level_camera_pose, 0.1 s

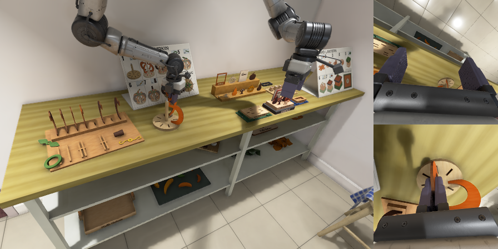R -31 454 818, 0 100 0, 89 0 -46, 4. L 386 275 622, 1 100 -6, -65 -4 -76, 94. Base. Camera 555, 4 59 81, 100 -7 0
R492614454500600500589500454004 L597569406501600494435496424094 B500500500

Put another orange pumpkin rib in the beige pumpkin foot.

R492614454500600500589500454000
